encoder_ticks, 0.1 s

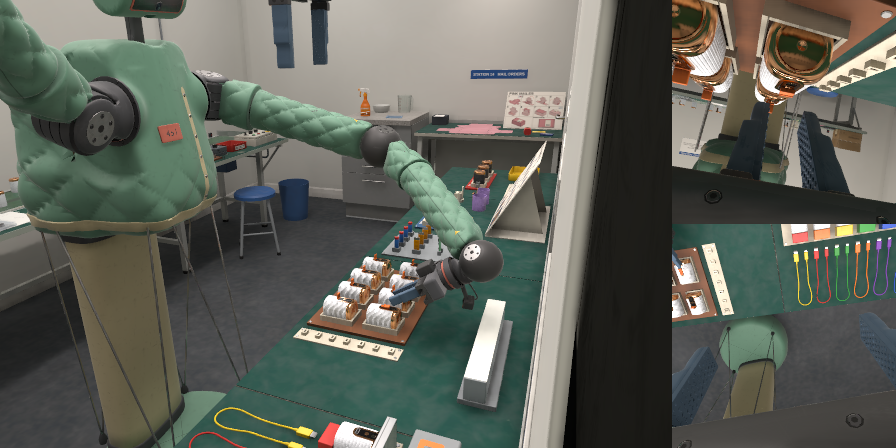R joints -19 132 31 105 129 -85 32, 675 -401 616, 0 0 -100, 0 -100 0, 110. L joints 76 9 -101 61 -51 109 -127, 734 -70 91, -85 2 -53, -2 -100 0, 24. Torso joints 738. Camera 958 -1064 624, -33 89 -33, 94 34 -3
1834,3546,2397,3246,3514,1083,2409,110,2910,2150,903,2737,1463,3285,601,24,738

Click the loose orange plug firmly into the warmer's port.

1834,3546,2397,3246,3514,1083,2409,110,2906,2154,905,2742,1465,3275,610,24,738
